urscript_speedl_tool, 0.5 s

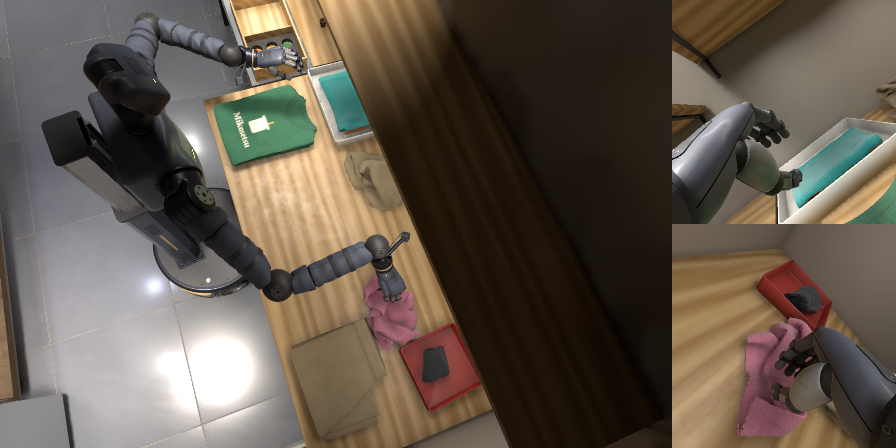R 280 1303 218, 3 100 -5, 57 -5 -82, 18, tips 14 30 124, 22 64 126, 4 63 126, -13 63 122, -27 64 109. L -65 1184 958, 71 71 1, -71 71 -2, 45, tips 15 -17 125, 21 -77 125, 4 -77 125, -13 -78 122, -28 -80 109. Base. Camera 2136, 7 95 32, 100 -7 0

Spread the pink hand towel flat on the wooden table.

speedl(in_tool([0.028, 0.042, -0.004, 0.03, 0.02, -0.19]), a=5) # right
rq_move(170) # right
set_thumb([0.002, -0.008, 0.002]) # right
set_index([-0.002, 0.009, 0.000]) # right
set_middle([0.002, 0.010, 0.000]) # right
set_ring([0.000, 0.010, 0.000]) # right
set_little([-0.002, 0.010, 0.000]) # right
speedl(in_tool([0.000, 0.000, 0.000, 0.00, 0.00, 0.00]), a=5) # left
rq_move(134) # left
set_thumb([0.000, 0.000, 0.000]) # left
set_index([0.000, 0.000, 0.000]) # left
set_middle([0.000, 0.000, 0.000]) # left
set_ring([0.000, 0.000, 0.000]) # left
set_little([0.000, 0.000, 0.000]) # left
set_base([0.000, 0.000, 0.000])
